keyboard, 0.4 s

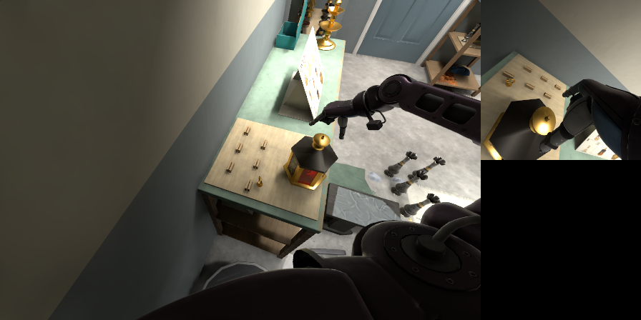R 265 449 415, 0 100 2, -82 -1 57, 60, tips 12 -11 103, 13 87 104, 6 37 62, -8 34 55, -18 32 50. Base. Head -18 56. Camera 719, 0 83 56, 100 0 0

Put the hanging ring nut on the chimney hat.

> a30 f10 s15 k2 q5 l1 x23 thumb 0 17 0 index 0 -14 2
